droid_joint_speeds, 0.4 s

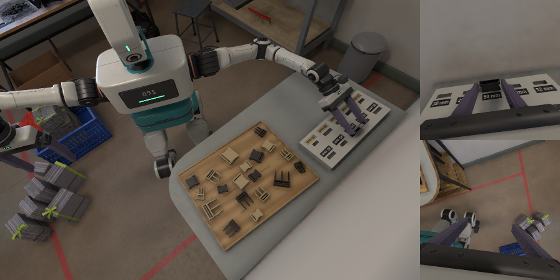R joints 154 66 -116 106 -56 115 -138, 330 -350 232, 0 0 -100, 0 -100 0, 128. L joints 128 123 -114 98 -114 42 6, 401 741 55, 78 39 -50, 45 -89 0, 64. Torso joints 175. Base. Camera 746 157 833, -50 2 -87, 23 97 -11

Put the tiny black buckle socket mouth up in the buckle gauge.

[0.00, 0.00, 0.00, 0.00, 0.00, 0.00, 0.00, 0.00, -0.01, 0.02, 0.08, 0.05, 0.01, 0.09, 0.00, 0.44, 0.001, 0.000, 0.000, 0.000]
